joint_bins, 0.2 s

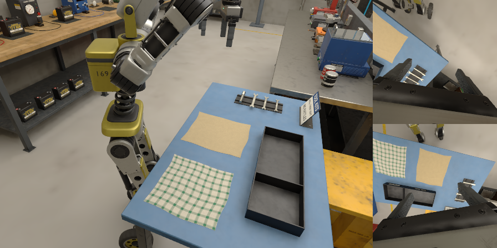R joints 140 10 -108 74 -41 98 -121, 403 -16 444, 0 0 -100, 0 100 0, 110. L joints 159 63 -134 105 121 -104 34, 355 343 378, 0 0 -100, 0 100 0, 110. Torso joints 473. Base. Camera 182 -939 719, 7 80 -60, 100 -6 4

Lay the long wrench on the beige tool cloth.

128 128 128 128 128 128 128 255 128 128 128 128 128 128 128 255 128 138 127 104
